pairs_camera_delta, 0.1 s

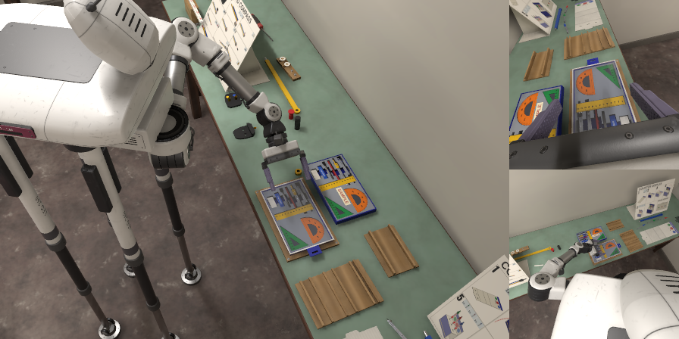R 113 38 1603, 30 95 -4, -93 29 -22, 110. Base. Camera 2186, -1 -63 -78

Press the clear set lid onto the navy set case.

done
